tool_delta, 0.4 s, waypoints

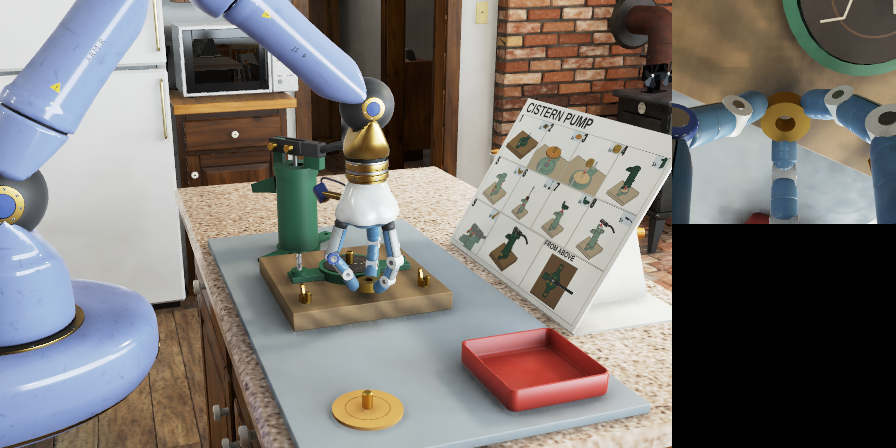R 39 404 1014, 0 100 0, 96 0 29, 26, tips 0 -21 146, 19 10 146, -18 11 146. Base. Camera 1377, 0 30 95, 100 2 0

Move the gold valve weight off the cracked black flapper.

R500500507500500500485t500503499i495498498m504497498 B500500500
